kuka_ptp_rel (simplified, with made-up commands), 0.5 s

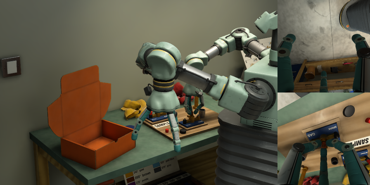R joints 104 42 -116 111 -110 84 -155, 463 -212 86, 0 0 -100, 96 29 0, 15, tips 0 -15 146, 13 8 146, -13 8 147. L joints 113 20 62 105 18 128 91, 183 581 334, 0 0 -100, 0 -100 0, 142, tips 0 82 147, 71 -41 147, -71 -41 147. Torso joints 393. Base. Camera -419 1669 913, 50 -80 -33, -85 -53 0

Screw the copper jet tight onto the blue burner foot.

R: PTP_REL {A1 -2.97, A2 0.70, A3 4.16, A4 -0.31, A5 -2.83, A6 4.09, A7 38.12}
R: GRIP(0.0)
R: SET_thumb({thumb_x 0.0, thumb_y 3.7, thumb_z -0.4})
R: SET_index({index_x -4.4, index_y -2.5, index_z -1.4})
R: SET_middle({middle_x 5.0, middle_y -3.7, middle_z -2.0})
